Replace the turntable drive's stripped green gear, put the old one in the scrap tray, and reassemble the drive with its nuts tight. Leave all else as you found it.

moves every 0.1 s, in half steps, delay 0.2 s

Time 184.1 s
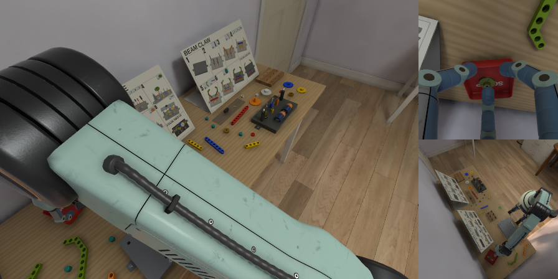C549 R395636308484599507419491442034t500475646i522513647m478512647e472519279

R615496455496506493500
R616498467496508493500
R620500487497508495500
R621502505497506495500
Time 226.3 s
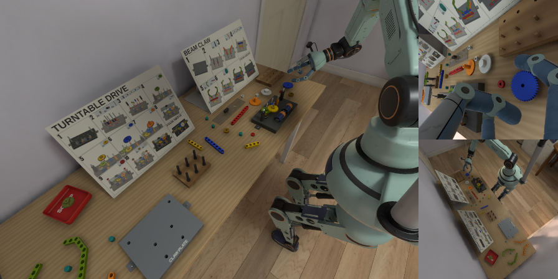C549 R594637472411545500545589499063t500528602i539522647m461523647e629538426

R500552500
R500538500t500500499
R500524500
R500510500
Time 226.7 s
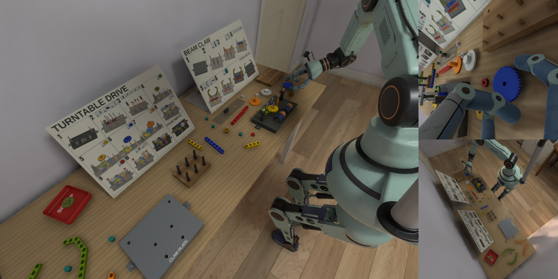C549 R594648472411545500545589499063t500528602i539522647m461523647e630547430

Rt500500501
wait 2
Ri496498500m504498500
Rt500500499
Ri496498500
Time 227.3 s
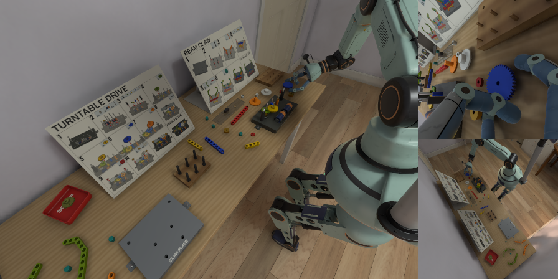C549 R594649472411545500545589499063t500528603i539522647m461523647e631547430

Ri496498500m504498500
Ri496498500
Rt500500501i496498500m503498501
Ri496498500m503498500
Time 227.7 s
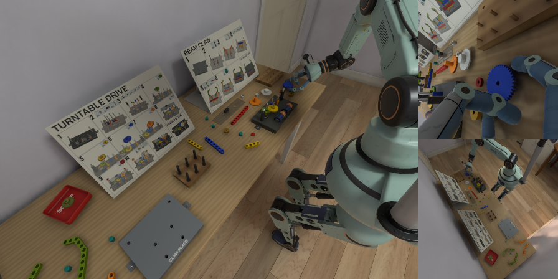C549 R594649472411545500545589499055t500528602i534520647m466520647e631547430

Ri496498500m504498500
Rt500500499i496497500m504497500
Ri496497500m504498500
hold
